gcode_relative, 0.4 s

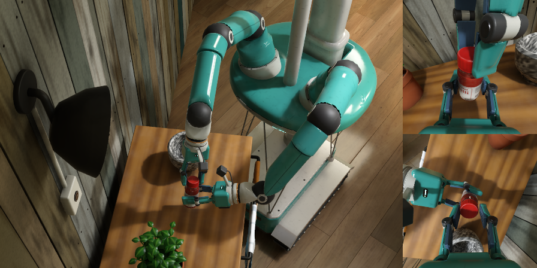R 661 38 136, 32 13 -94, 79 -59 19, 41. L 686 40 77, 55 -81 -19, -81 -48 -32, 40. Camera 1320 646 1580, -45 -39 -80, -64 77 -1

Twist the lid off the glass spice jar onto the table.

T1 G91 G1 X-0.1 Y0.3 Z-0.3 A0.0 B0.1 C0.0 S1.5
T2 G91 G1 X0.4 Y-0.2 Z0.0 A0.5 B-0.3 C0.1 S30.7
